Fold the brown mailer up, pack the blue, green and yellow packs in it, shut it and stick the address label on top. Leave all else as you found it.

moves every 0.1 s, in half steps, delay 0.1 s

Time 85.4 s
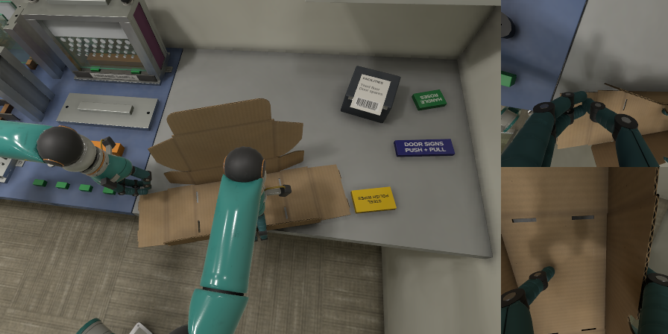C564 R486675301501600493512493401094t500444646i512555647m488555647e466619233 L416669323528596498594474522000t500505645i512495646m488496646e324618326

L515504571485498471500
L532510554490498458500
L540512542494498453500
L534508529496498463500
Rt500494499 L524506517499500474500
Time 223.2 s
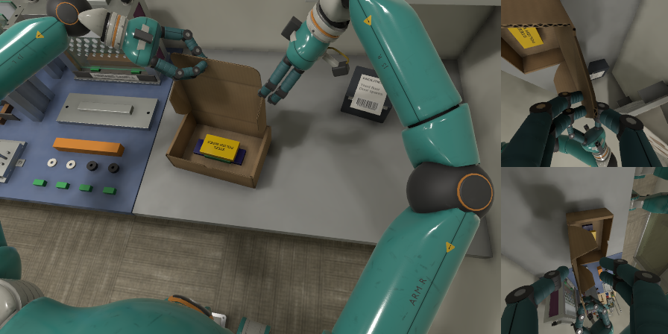C564 R499616348448585503467483407044t500469645i512530646m488530647e553596282 L462617363585553505527448581000t500510645i512492646m488498644e355598316

R499500504 L493518483539500486500
R497500503 L492524482538500488500t500476486m500512494
L493530483536500489500
R498502506 L493536485534500489500
R494502506500498500500 L494542487531502490500
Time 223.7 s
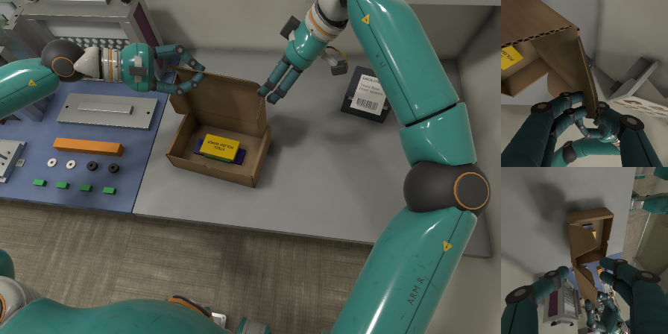C564 R499616349448585502468483407044t500469645i512530646m488530647e552596283 L460620358590539521520422560000t500510645i512494646m488498644e343602309

R485502507 L494546487529502491500i500518490
R466504513503500499500 L495544490526500492500i500516491m500514492
R446508519 L496540494524500494500i500515492m500517491
R436510519 L497536497517500495500
R438512518503500499500 L498530499510498497500
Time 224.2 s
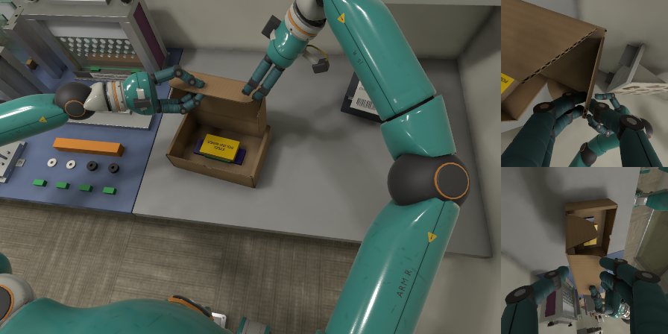C564 R488618352448586503469484406044t500469645i512530646m488530647e545596287 L459627355593525528513408538000t500510644i512498645m488494646e339607305

R448516515 L499524502504498499500i500512494m500520490
R462522510503500499500
R478522509
R485516505502500501500 Lm500522489
R492510504
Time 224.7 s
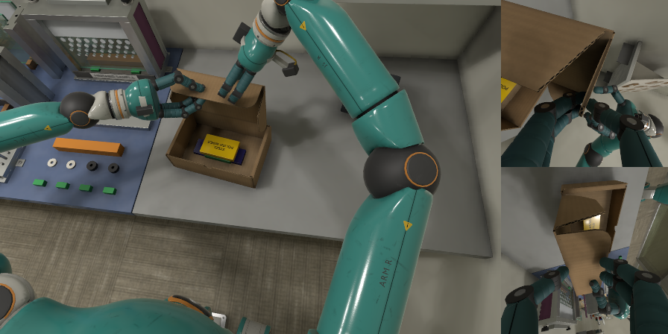C564 R478622355449586505469487406044t500469645i512530646m488530647e541598290 L459629355593523529512407534000t500510644i512498645m488492647e338608305

R497506501i500500501
Li500511494m500524487
hold
L499500502500500500500
hold
Ri500500501 L501502503
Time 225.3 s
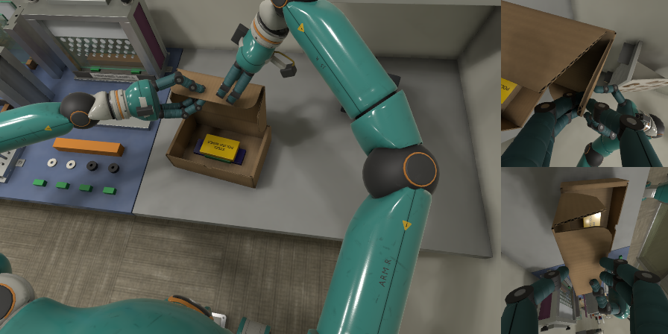C564 R478622355449586505469486406045t500469645i512530646m488530647e541598290 L459629355593523529513406533000t500509644i512498645m488492647e338608305

hold
L500500500500500500500
hold
hold
hold
R499506502i500498500 L501502503t500478488i500510495
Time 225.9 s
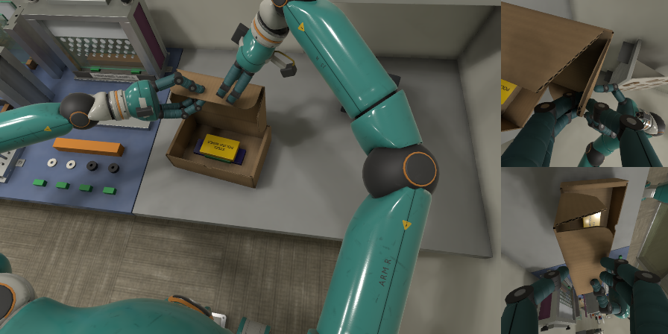C564 R478622355449586504469486406045t500469645i512531647m488530647e540598290 L459629354593523529513406532000t500509644i512498645m488492647e338608305

R501506504500500500500 L501504504494500500500t500489495i500505498m500512495
R502508507497500501500 L501508504492500499500t500501500i500499500m500500501
R502508511496500501500 Lt500502500i500498500m500499500
R504508512493500502500 L501504503t500502500i500497500m500498500
R504506512493500502500 L500500500t500502500i500496500m500497499
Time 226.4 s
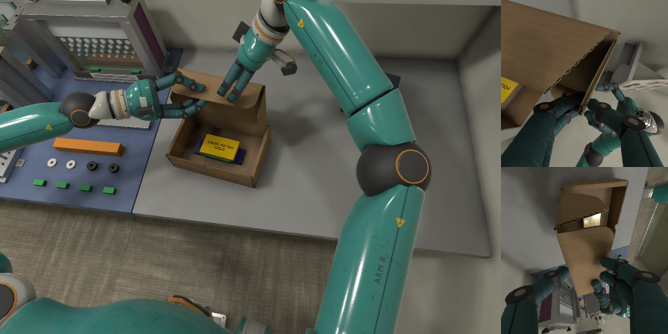C564 R478623357448585500469481407045t500469645i512532647m488530647e537598292 L459629355593523528512407535004t500513645i512495645m488489648e338609305

R505504510495500502500i500497500 L499498497502500501500t500508500i500487501m500490499
R504504508 L489494496t500515500i500483501m500486499
R502506505497502501500i500496500 L477492494t500511501m500490500
R501508503i500495499 L465492490t500504501m500495500
R501512503 L456490486i500496500
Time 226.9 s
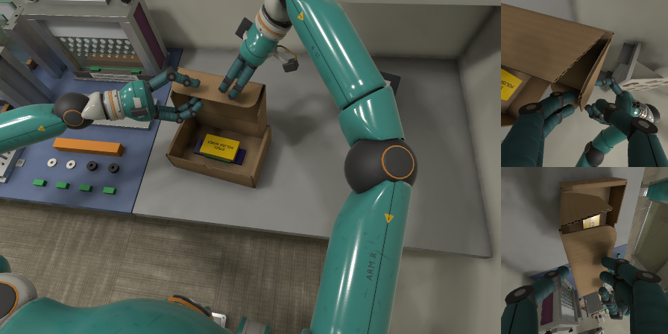C564 R479623358447584498469478407045t500469645i512532647m488530647e534598293 L454628353593523529513407535030t500525646i512479646m488477647e334609301

R502522505i500494499 L449490488494498504500
R504532508 L441490493484494509500
R504534512498500499500 L430492498473492516500
R505532515i500494499 L422494504465488521500
R502524511498500499500 L417494506461484524500
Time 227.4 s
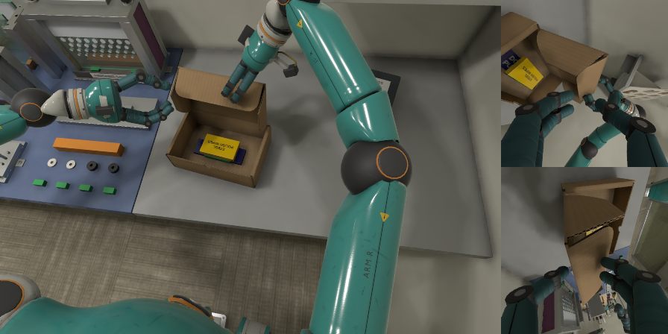C564 R479630360447584497469477408044t500469645i512531646m488530647e533601294 L434626352586542529521419556030t500524646i512477646m488477647e326600289

R498516506496498499500 L420494505463484525500
R491504497499498496500i500495500 L435496504470488519500
R483494488503500492500 L454496505478490513500
R481490482503500491500 L478498503488494509500
R483492477501498492500 L493500502
